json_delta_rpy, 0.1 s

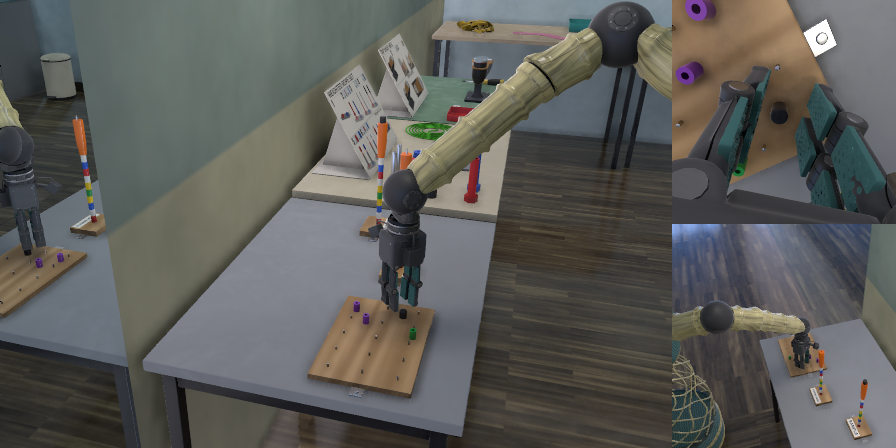R 815 -66 42, 0 0 -100, -50 -86 0, 33. Camera 319 962 744, 48 -76 -43, -84 -54 1

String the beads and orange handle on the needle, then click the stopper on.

{"arm": {"position": {"x": 0.1, "y": -0.1, "z": -3.7}}}
